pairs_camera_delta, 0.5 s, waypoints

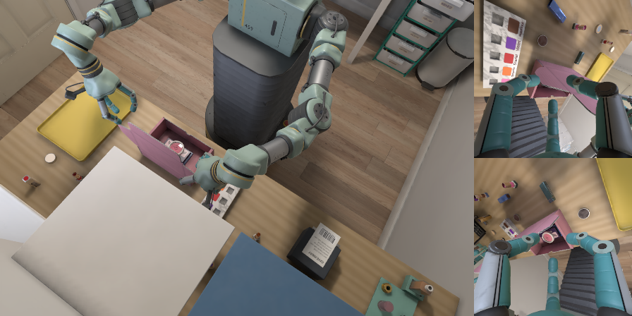R -352 -139 930, 22 62 75, 13 -79 60, 50, tips 0 -33 147, 28 16 147, -29 17 147. L -114 54 862, -50 13 86, -83 21 -52, 50, tips 0 33 147, 28 -17 147, -28 -16 147. Base. Camera 1035, 7 -38 -92

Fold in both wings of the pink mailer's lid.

R: position x=-19 y=+33 z=-21 rotation rx=-4.7 ry=-1.5 rz=-9.3 grip=+1 thumb thumb_x=+0 thumb_y=+0 thumb_z=+0 index index_x=+0 index_y=+0 index_z=+0 middle middle_x=+0 middle_y=+0 middle_z=+0 | L: position x=+0 y=+1 z=-1 rotation rx=-0.2 ry=-0.1 rz=-0.1 grip=-1 thumb thumb_x=+0 thumb_y=+0 thumb_z=+0 index index_x=+0 index_y=+0 index_z=+0 middle middle_x=+0 middle_y=+0 middle_z=+0 | base forward=+1 left=+0 turn_left=+0.0
